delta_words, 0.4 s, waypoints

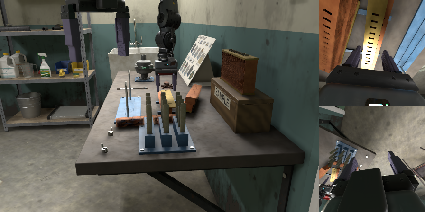R -114 59 496, 0 100 0, -73 0 -68, 94. L 25 290 1078, 0 100 0, -100 0 -6, 61. Base. Camera 374, -1 33 95, 100 2 0

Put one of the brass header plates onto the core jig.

R right 0 L right 7 down 34 tipaway 0 close 7 B500500500
